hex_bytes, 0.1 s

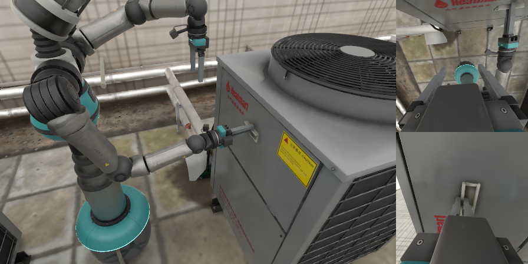R 205 544 692, 92 -1 39, 1 100 0, 7. L -3 380 824, 0 100 0, 33 0 -95, 80. Camera 1422, 0 63 78, 100 -1 0

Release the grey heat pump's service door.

8018077C18238017F9FFF800800800800800800000
